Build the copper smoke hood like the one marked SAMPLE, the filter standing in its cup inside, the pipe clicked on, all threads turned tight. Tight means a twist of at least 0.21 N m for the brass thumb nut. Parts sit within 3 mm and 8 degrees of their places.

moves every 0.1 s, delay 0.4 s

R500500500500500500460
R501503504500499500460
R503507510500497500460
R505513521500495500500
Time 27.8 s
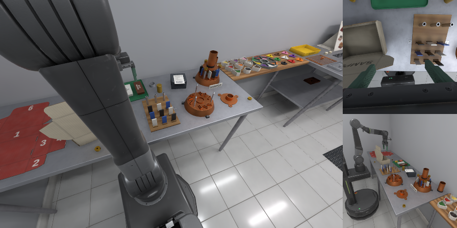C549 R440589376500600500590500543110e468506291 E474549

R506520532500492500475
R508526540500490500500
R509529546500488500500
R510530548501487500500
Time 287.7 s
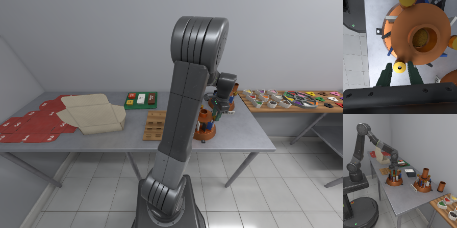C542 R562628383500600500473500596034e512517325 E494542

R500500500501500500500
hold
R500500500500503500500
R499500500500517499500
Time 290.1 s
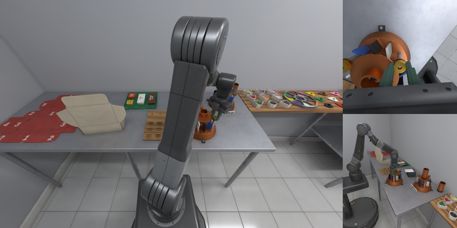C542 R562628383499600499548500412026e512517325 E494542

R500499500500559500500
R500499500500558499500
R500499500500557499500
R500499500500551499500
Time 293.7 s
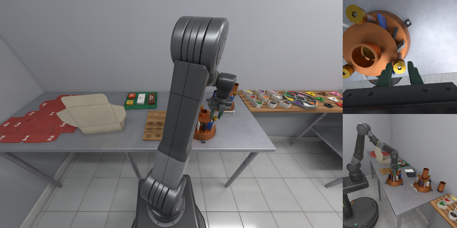C542 R562628383500600500598500519033e512517325 E494542

R499499500500441500500
R499499499500441500500
R500499499501442500500
R500499499501446500500
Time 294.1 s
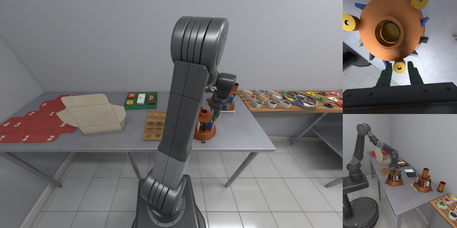C542 R562628383500600500557500582033e512517325 E494542

R499499499500453500500
R499500499500466500490
R499500499500484500500
hold
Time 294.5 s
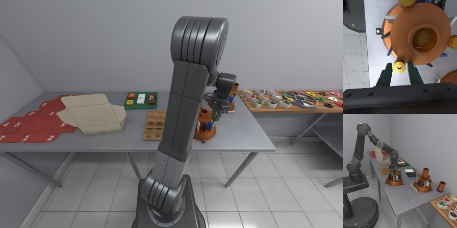C542 R562628383500600500464500593033e512517325 E494542

hold
hold
hold
R499499499500510500500
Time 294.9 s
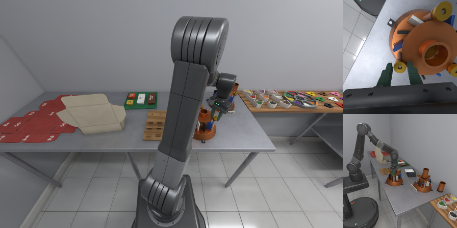C542 R562628383500600500437500578025e512517325 E494542

R499499499500526500500
R499499499500541500500
R499499500500552500500
R499499500500557500500
R499499500500558500500
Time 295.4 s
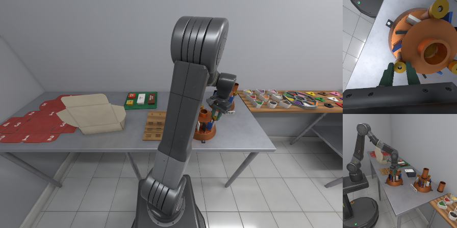C542 R562628383500600500446500584025e512517325 E494542

R499499500500558500500
R499499500500559499500
R499499500500559500500
R499499501500558500500
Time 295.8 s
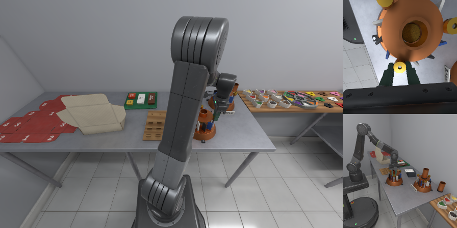C542 R562628383500600500522500598025e512517325 E494542

R499499501500558500500
R500499501500559500500
R500499501500559500500
R500499501500558499500
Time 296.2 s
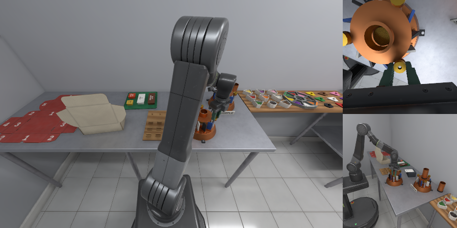C542 R562628382500600500589500545026e512517325 E494542

R500499501500558499500
R500499501501559499500
R500499500501559500500
R499499499500559500500
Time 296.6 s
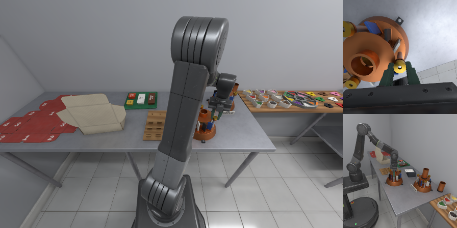C542 R562628382500600499591500459026e512517325 E494542

R499499500500559500500
R499500500500559499500
R499500500500559499500
R499500500500559500500
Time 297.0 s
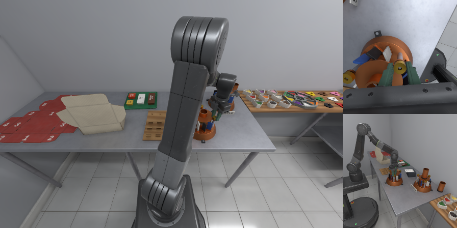C542 R562628383500600500527500404027e512517325 E494542

R499499500500559500500
R499499500500559500500
R500499501500555500500
R500500500500548500500
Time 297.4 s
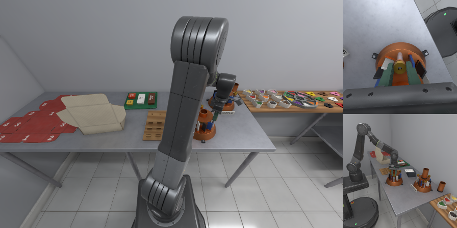C542 R562629383500600500442500418026e512517326 E494542

R500500500500534499500
R500500499500516500500
hold
R500499499500501500500
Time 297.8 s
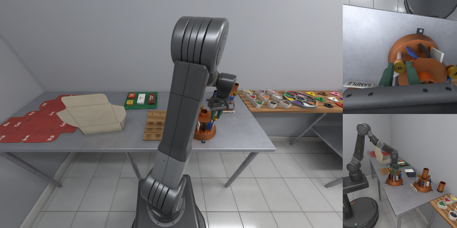C542 R562629383500600500400500497027e512517325 E494542

hold
hold
R500499499500500500510
R500499499500500500507
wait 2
R499500499500491500500
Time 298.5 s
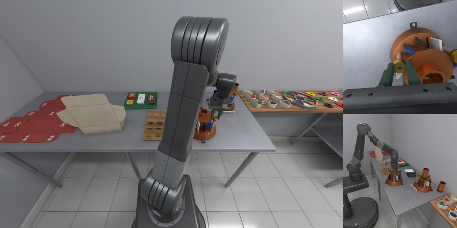C542 R562629383500600500401500511027e512517325 E494542

R499500499500475500500
R499499499500460500500
R499499499500449500500
R499499499500444500500
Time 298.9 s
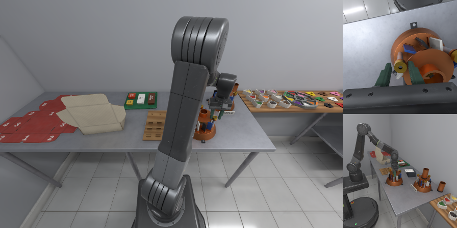C542 R562629383500600500400500505034e512517326 E494542

R499499499501443500500
R499499500501443500500
R499499499500442500500
R499500499500442500500
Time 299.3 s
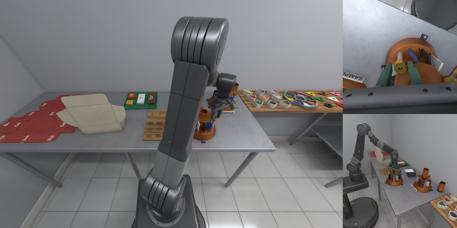C542 R562629383500600499421499438034e512517326 E494542

R499500499500443500500
R499499499500447500500
R499499499500453500500
R499499500500467500487
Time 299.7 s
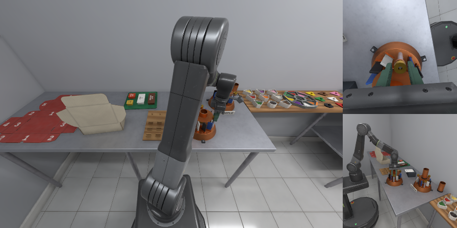C542 R562628383500600500486500401034e512517325 E494542

R499499500500485500500
hold
hold
hold
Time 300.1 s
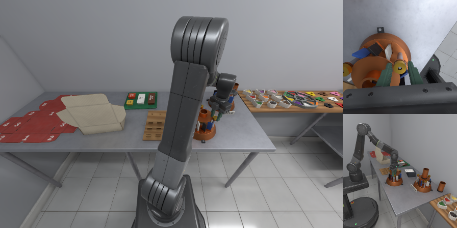C542 R562629383500600500560500420034e512517325 E494542

R499500499
R499500499500509500500
R499500499500525500500
R499500499500541500500
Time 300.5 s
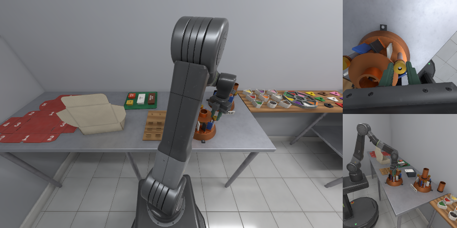C542 R562628383500600500563500422026e512517326 E494542

R499500500500552500500
R499499500500557499500
R499499500500557499500
R499499500500554500500
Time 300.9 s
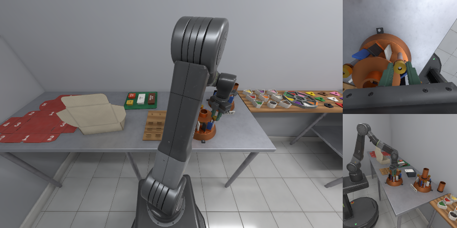C542 R562629383500600500542500409027e512517325 E494542

R499499500501548500500
R500499500501534500500
R500499500500516500500
hold
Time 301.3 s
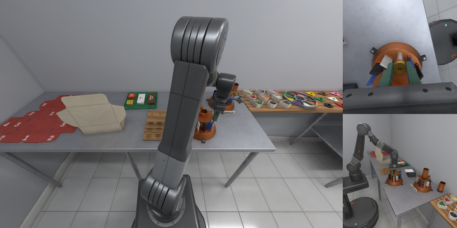C542 R562629383500600499453499412028e512517326 E494542

hold
R499499501500513499500
R499499501500527499500
R500499500501537500500
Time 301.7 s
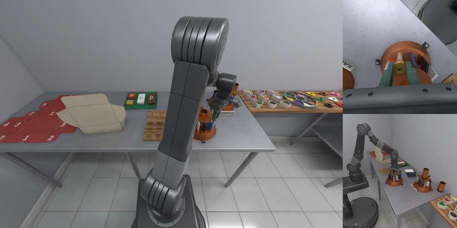C542 R562629383499600499428499431026e512517326 E494542

R500499500501544500500
R500499500500542499500
R500499500500534499500
R500500499500519500500
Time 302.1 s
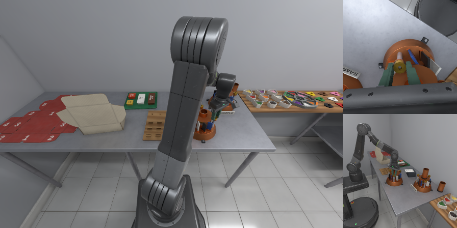C542 R562629383500600499413500451027e512517326 E494542

R500500499500506500500
hold
hold
R500500499500500500510
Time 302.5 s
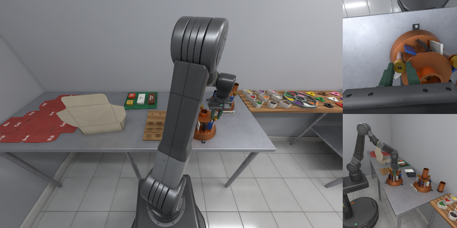C542 R562629383500600500400500505026e512517325 E494542

hold
hold
hold
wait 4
R499492499
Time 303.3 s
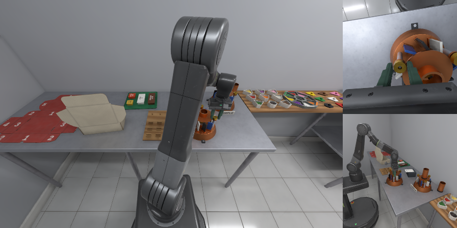C542 R562629383500600500400500506035e512517326 E494542

R499484499
R499477499
R499474499
R499478499
R499484500
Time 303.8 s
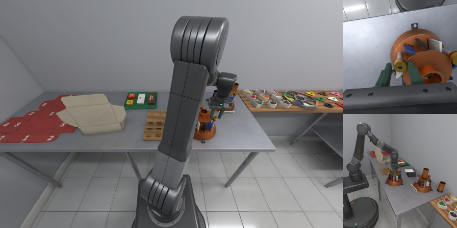C542 R562627383500600500400500506035e512517325 E494542

R499492500
hold
hold
hold
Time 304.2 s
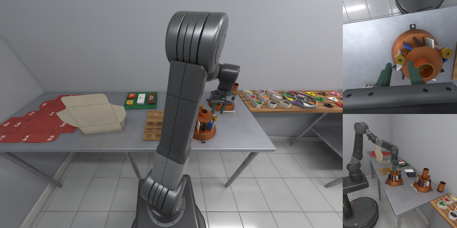C542 R562616383500600500400500506035e509515320 E494542

B500496500
B501488500
B501478500
B501469500
B501461500
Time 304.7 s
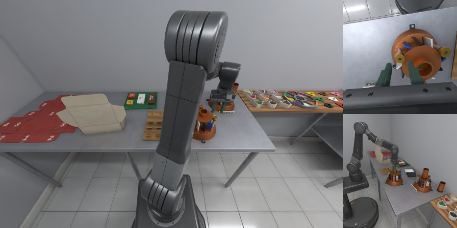C542 R562616383500600500400500506035e510515320 E494542

B502454500
B502448501
B503442501
B503438500
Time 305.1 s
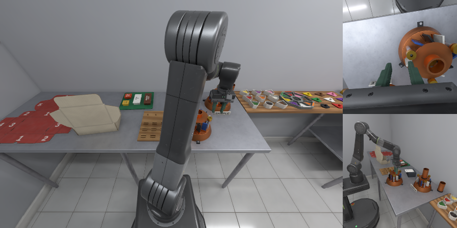C542 R562616383500600500400500506035e508515320 E494542

B503434500
B502432501
R500499499 B503431501
B503432500
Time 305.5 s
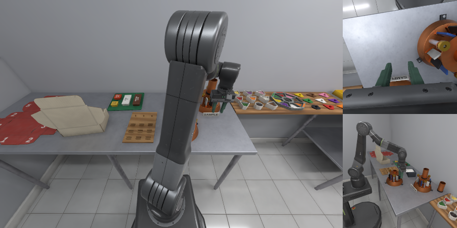C542 R562616383500600500400500506035e506515320 E494542

B503433500
B502435501
B502439501
B502444500
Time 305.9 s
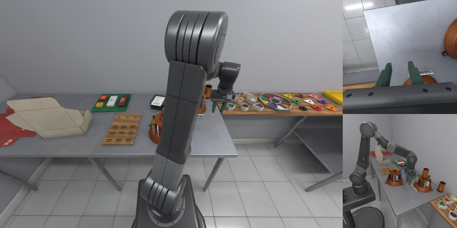C542 R562616383500600500400500506035e505515320 E494542

B502450500
B502456500
B502463500
B501471500
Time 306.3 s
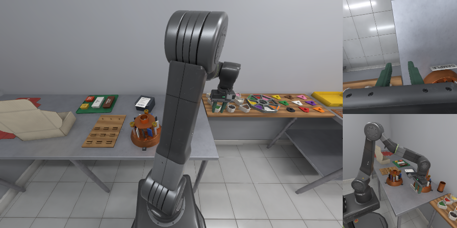C542 R562616383500600500400500506035e506515320 E494542

B501480500
B500490500
hold
hold
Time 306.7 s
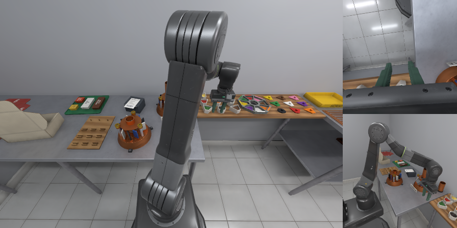C542 R562616383500600500400500506035e508515320 E494542

hold
hold
R497500505500494500540
R494500512501487500500
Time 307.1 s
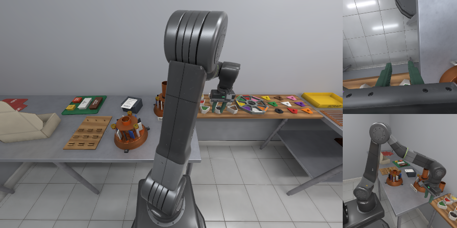C542 R562616383500600500400500506035e509515320 E494542

R491501520501480500500
R488502526502474500500
R486503530502470500500
R486502530502468499500
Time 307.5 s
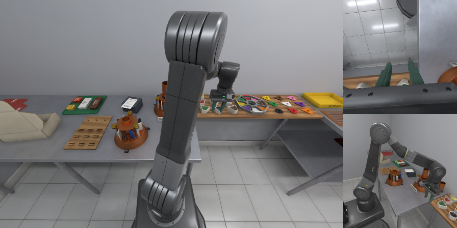C542 R561616385500600500400500497048e509515321 E494542

R487502530502468499500
R486502530502468499500
R486503530502468499500
R486502531503469499500
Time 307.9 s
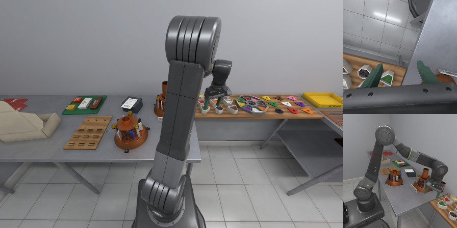C542 R556617398500600502411501455075e509518328 E494542

R487502531503469499500
R487502530502468499500
R486502530502468498500
R486502530503469498500
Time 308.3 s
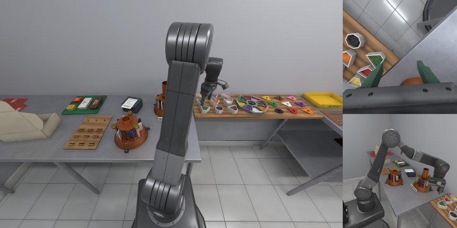C542 R551618410500600504438503422075e508520334 E494542

R486502530503469498500
R487502530502468498500
R487502530502468497500
R487502530503469497500
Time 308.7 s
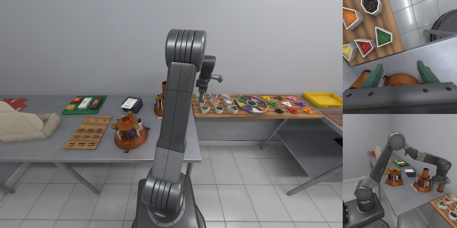C542 R546620424499600507482507402075e507525342 E494542

R486502530503469497500
R486502530502468497500
R487502530502468497500
R487502531503469497500
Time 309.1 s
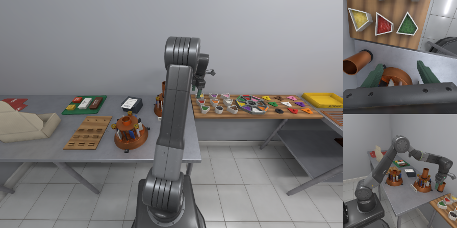C542 R540621438499600510530509405075e506530351 E494542

R487502530503469496500
R487502530503468496500
R486502530503468496500
R487503530503469495500
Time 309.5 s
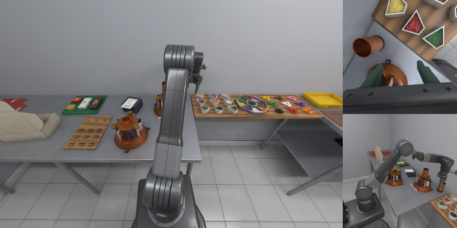C542 R535622452498599512571510430075e504538360 E494542

R487502529503471495500
R488501526502473496500
R491501519502479497500
R494501513502486498500
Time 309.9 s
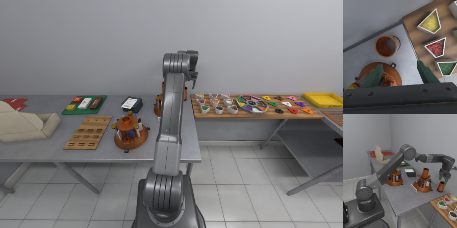C542 R528624467498599515597506477075e502549371 E494542

R497499506501493499500
hold
hold
hold
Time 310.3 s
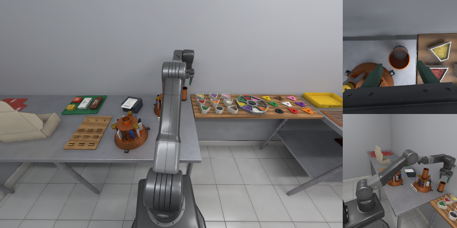C542 R525625476498599517600501507075e501557376 E494542

R499499499
R499500499
R499507499
R499515499
R499522499
R500527499
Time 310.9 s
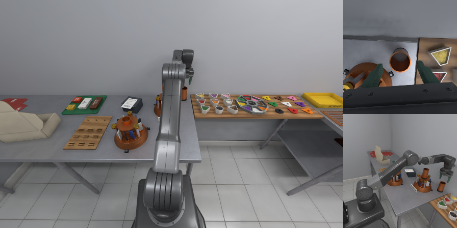C542 R524625477497599517599501511075e500559378 E494542

R500529499
R500529499501500499500
R499528499
R499527499
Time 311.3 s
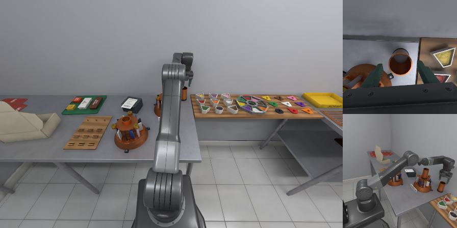C542 R524631477497599517599501511075e500560378 E494542

R499523499
R500516499
R500507499
hold
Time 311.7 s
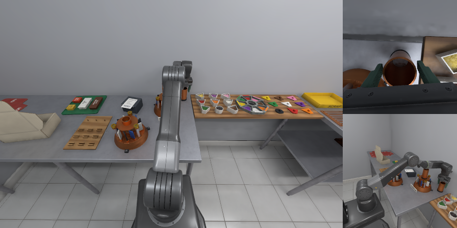C542 R524644477498598517599500511075e500563380 E494542

hold
R499499499500500500475
hold
hold
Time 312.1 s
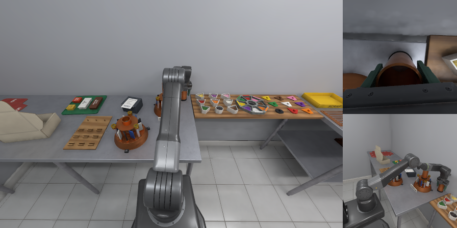C542 R524652477498598517599500511075e501566382 E494542

hold
hold
hold
hold
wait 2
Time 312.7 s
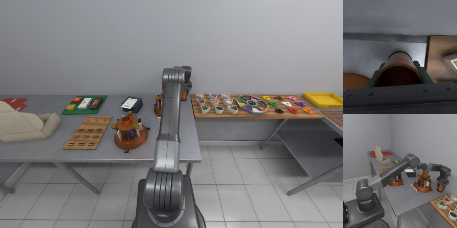C542 R524652477498598517599500511059e500566382 E494542

hold
R500498498
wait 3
R500490499
R500479499
R500464499
R499452498
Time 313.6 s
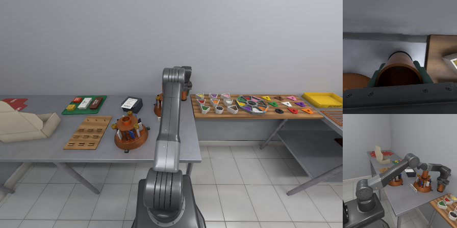C542 R524652477498598517599500511059e501566381 E494542

R498444494
R497441488
R495446475
R492455462
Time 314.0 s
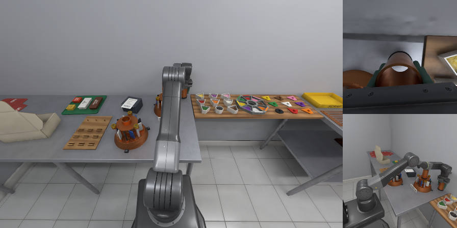C542 R524644477498598517599500511059e500563380 E494542

R490468451
R489481444
R488489440
R488492439
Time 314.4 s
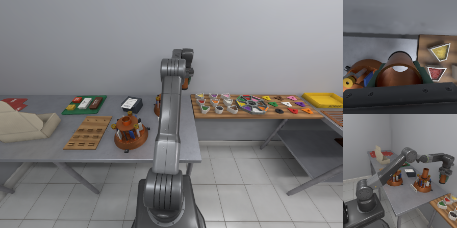C542 R523620471498598518599500511059e499551372 E494542

R486493440
R484493441
R479493442
R475493444
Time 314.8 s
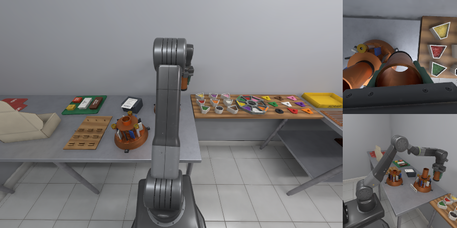C542 R519610448498598518599500511059e496529351 E494542

R469493447
R464492451
R458492456
R453492461
